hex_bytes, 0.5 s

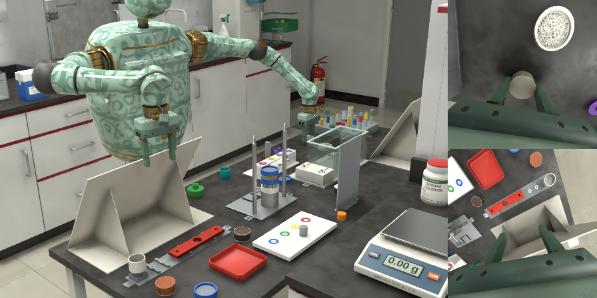R -188 517 1324, 0 100 0, -83 0 -56, 67. L 351 774 2189, 0 100 -1, -66 0 -75, 48. Base. Camera 794, -1 35 94, 100 3 0

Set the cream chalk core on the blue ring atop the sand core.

80080080080080080064B81E8986AF800800800B01800800800
